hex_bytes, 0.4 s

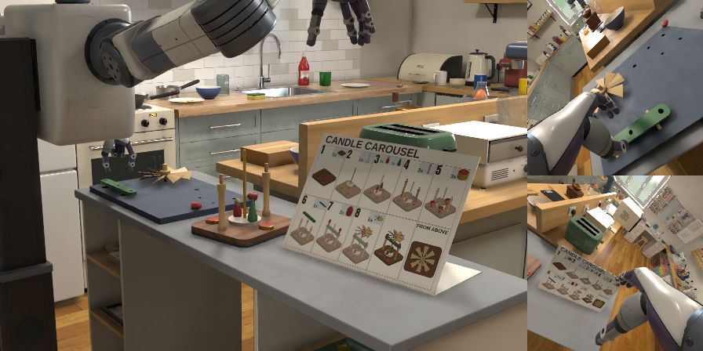R 137 58 1395, 0 100 0, 80 0 60, 96, tips 15 -12 123, 21 106 124, 4 106 125, -13 107 122, -28 104 102. L -442 473 2122, 0 100 0, -83 0 -56, 50, tips 15 -14 125, 24 -79 125, 6 -79 125, -10 -40 66, -22 -39 60. Base. Camera 563, 0 23 97, 100 0 0

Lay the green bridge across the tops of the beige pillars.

80080080080080080000080080080080080080080080080080080080080080080079D82C8BA8107F87B77A2800800800800800800800800800800800800800800800800800800
